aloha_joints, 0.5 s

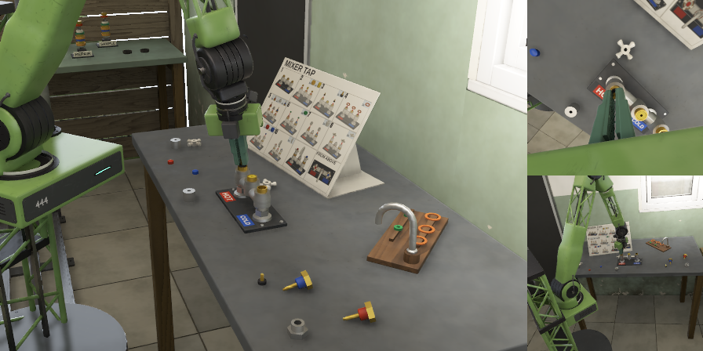R joints -10 25 137 43 18 -137, 578 146 78, 4 22 -98, 96 27 10, 5. Torso joints 563. Base. Camera 1212 -977 616, -42 81 -40, 89 46 0
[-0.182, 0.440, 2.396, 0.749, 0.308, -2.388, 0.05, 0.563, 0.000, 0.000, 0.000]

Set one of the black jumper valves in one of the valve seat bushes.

[-0.186, 0.460, 2.352, 0.534, 0.392, -2.159, 0.00, 0.563, 0.000, 0.000, 0.000]
